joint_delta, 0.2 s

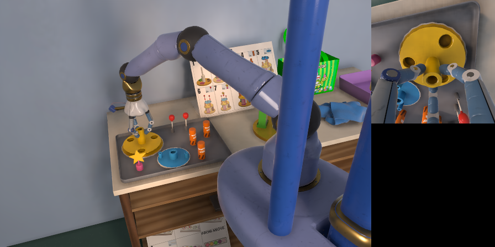R joints -17 61 6 61 -6 58 79, 626 212 73, 0 0 -100, 57 -82 0, 27, tips 0 -23 146, 18 11 146, -17 10 146. Torso joints 530. Base. Camera -363 517 711, 76 -39 -52, -50 -86 -7

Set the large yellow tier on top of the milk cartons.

R500478499503503519503485t500511496i489494495m512492494 B500500500
